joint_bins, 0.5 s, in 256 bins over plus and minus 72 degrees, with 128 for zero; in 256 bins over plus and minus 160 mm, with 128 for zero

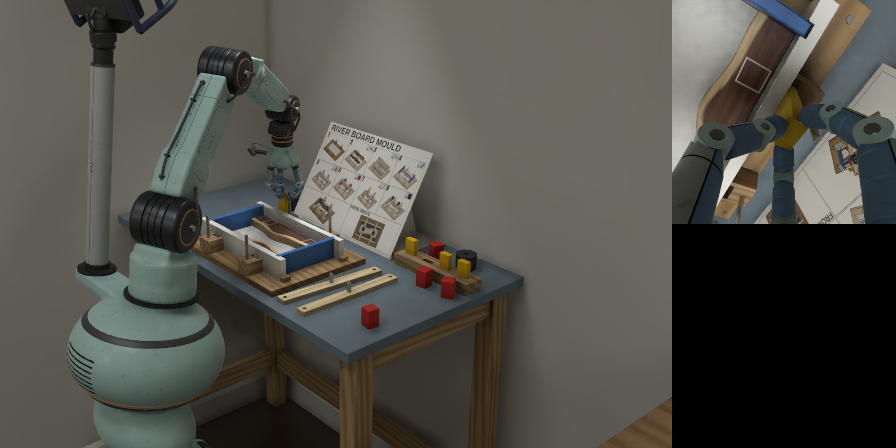R joints -27 29 87 -1 53 28, 485 264 123, 2 8 -100, 100 -2 2, 18, tips 0 -6 144, 20 11 146, -20 11 146. Torso joints 270. Base. Camera -866 -1520 931, 61 70 -37, 75 -66 0

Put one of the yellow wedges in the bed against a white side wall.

126 131 125 122 130 134 7 128 127 129 128 128 128 128 128 128 128 128 128 128
